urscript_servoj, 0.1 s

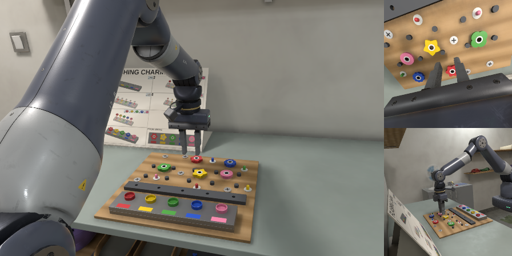R joints 1 55 59 0 65 -1, 638 -9 72, 1 0 -100, 0 100 0, 29. Torso joints 498. Base. Camera -50 -216 417, 90 26 -36, 26 -96 -5
servoj([0.0169, 0.9674, 1.0382, -0.0002, 1.1271, -0.0212])
rq_move(188)
set_torso([0.498])
set_base([0.000, 0.000, 0.0000])

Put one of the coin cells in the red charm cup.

servoj([-0.0235, 1.0820, 0.8235, 0.0023, 1.2199, 0.0178])
set_base([0.000, 0.000, 0.0002])
